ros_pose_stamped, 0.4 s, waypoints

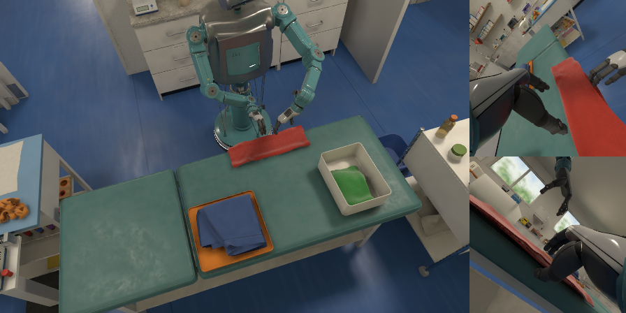R 455 8 713, 77 0 -64, 64 0 77, 45, tips 15 17 124, 21 77 125, 4 77 125. L 579 82 881, 0 0 -100, -22 98 0, 88, tips 15 5 124, 21 -95 127, 4 -99 125. Base. Camera 1550 -379 2253, -54 10 -84, 28 96 -7
right_pose: {position: {x: 0.4550, y: 0.0081, z: 0.7126}, orientation: {x: 0.638, y: 0.642, z: 0.300, w: 0.301}}
right_gripper: {position: 0.0454}
right_thumb: {thumb_x: 0.0152, thumb_y: 0.0168, thumb_z: 0.1243}
right_index: {index_x: 0.0209, index_y: 0.0771, index_z: 0.1255}
right_middle: {middle_x: 0.0043, middle_y: 0.0774, middle_z: 0.1251}
left_pose: {position: {x: 0.5794, y: 0.0823, z: 0.8812}, orientation: {x: 0.112, y: -0.994, z: 0.000, w: 0.000}}
left_gripper: {position: 0.0875}
left_thumb: {thumb_x: 0.0149, thumb_y: 0.0054, thumb_z: 0.1243}
left_index: {index_x: 0.0205, index_y: -0.0951, index_z: 0.1272}
left_middle: {middle_x: 0.0044, middle_y: -0.0991, middle_z: 0.1250}
base: {forward: 0.0000, left: 0.0000, turn_left: 0.000}

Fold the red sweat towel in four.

right_pose: {position: {x: 0.4836, y: 0.0085, z: 0.7117}, orientation: {x: 0.638, y: 0.642, z: 0.300, w: 0.300}}
right_thumb: {thumb_x: 0.0150, thumb_y: 0.0168, thumb_z: 0.1245}
right_index: {index_x: 0.0209, index_y: 0.0761, index_z: 0.1255}
right_middle: {middle_x: 0.0043, middle_y: 0.0764, middle_z: 0.1251}
left_pose: {position: {x: 0.5793, y: 0.0823, z: 0.8813}, orientation: {x: 0.112, y: -0.994, z: 0.000, w: 0.000}}
left_gripper: {position: 0.0877}
left_thumb: {thumb_x: 0.0148, thumb_y: 0.0056, thumb_z: 0.1241}
left_index: {index_x: 0.0210, index_y: -0.0988, index_z: 0.1256}
base: {forward: 0.0001, left: 0.0000, turn_left: 0.000}
